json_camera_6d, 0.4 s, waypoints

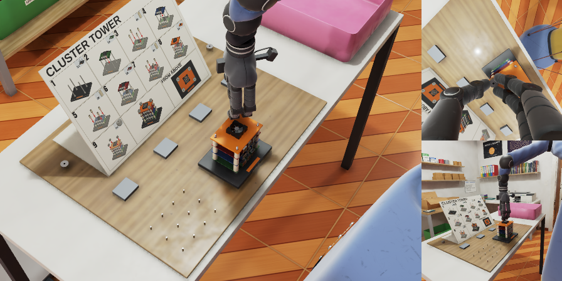R 60 -83 1278, -1 61 79, 24 77 -59, 5, tips 0 -14 177, 15 14 179, -15 13 179. Camera 1088, 0 -62 -78
{"arm": {"position": [0.060, -0.083, 1.278], "rotation": [0.972, -0.182, 0.150, 0.236, 0.769, -0.594], "gripper": 0.005, "thumb": [0.000, -0.014, 0.177], "index": [0.015, 0.014, 0.179], "middle": [-0.015, 0.013, 0.179]}}

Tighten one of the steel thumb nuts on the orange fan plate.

{"arm": {"position": [0.062, -0.081, 1.279], "rotation": [0.854, 0.410, -0.320, -0.520, 0.676, -0.523], "gripper": 0.001, "thumb": [0.000, -0.012, 0.176], "index": [0.015, 0.013, 0.179], "middle": [-0.015, 0.010, 0.178]}}
